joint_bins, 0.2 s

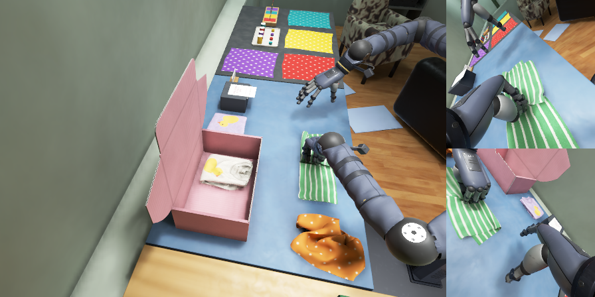R joints 53 76 -59 120 67 -54 21, 485 -291 904, 1 0 -100, 91 42 0, 96, tips 15 -7 125, 21 101 125, 4 136 116, -15 132 110, -33 114 94. L joints 67 22 -84 90 83 -52 -25, 488 -56 816, 1 -1 -100, -6 100 -1, 0, tips 15 -38 123, 22 -49 125, 7 -47 124, -13 -47 121, -28 -49 109. Torso joints 657. Base. Camera 688 649 1588, 14 -66 -73, -98 -19 -1

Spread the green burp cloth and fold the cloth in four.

128 128 128 128 128 128 128 255 128 128 128 128 128 128 128 128 128 128 128 128 128 128 128 128 128 128 128 128 128 128 0 128 128 128 128 128 128 128 128 128 128 128 128 128 128 128 128 128 128 128
